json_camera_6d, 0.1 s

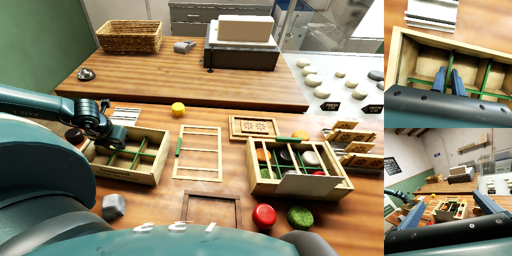R 472 96 172, -36 -62 70, 93 -22 28, 110. L -252 60 646, 6 45 89, 98 13 -13, 16. Base. Head 30 46. Camera 1399, 0 -70 -72
{"right": {"position": [0.472, 0.096, 0.172], "rotation": [0.020, -0.752, -0.659, 0.933, -0.222, 0.282], "gripper": 0.110}, "left": {"position": [-0.252, 0.060, 0.646], "rotation": [0.175, -0.883, 0.436, 0.983, 0.132, -0.128], "gripper": 0.016}, "base": [0.000, 0.000, 0.000], "head": [0.522, 0.801]}

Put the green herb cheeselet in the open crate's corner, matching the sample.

{"right": {"position": [0.472, 0.096, 0.172], "rotation": [0.020, -0.752, -0.659, 0.933, -0.222, 0.282], "gripper": 0.110}, "left": {"position": [-0.252, 0.053, 0.639], "rotation": [0.175, -0.883, 0.435, 0.983, 0.132, -0.128], "gripper": 0.016}, "base": [0.000, 0.000, 0.000], "head": [0.522, 0.801]}
